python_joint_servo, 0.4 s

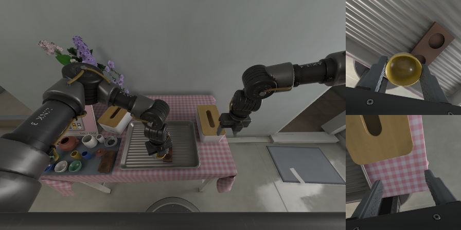R joints 107 35 -122 120 -64 1 -11, 451 -257 162, 0 0 -100, 4 -100 0, 68. L joints 87 6 -113 113 -69 -11 40, 386 61 71, 0 1 -100, 40 -92 -1, 53. Torso joints 735. Base. Head 0 50. Camera 128 -1 677, 64 0 -77, 0 -100 0
right.servo_j([1.864, 0.619, -2.132, 2.096, -1.118, 0.023, -0.196])
right.gripper.move(0.068)
left.servo_j([1.526, 0.096, -1.976, 1.978, -1.212, -0.194, 0.698])
left.gripper.move(0.053)
torso.move(0.735)
base.move(0.000, 0.000, 0.000)
head.move(0.000, 0.871)

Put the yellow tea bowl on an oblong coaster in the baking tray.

right.servo_j([1.861, 0.617, -2.133, 2.094, -1.116, 0.020, -0.196])
left.servo_j([1.524, 0.015, -1.976, 1.887, -1.191, -0.164, 0.631])
left.gripper.move(0.043)
torso.move(0.736)
head.move(0.001, 0.872)
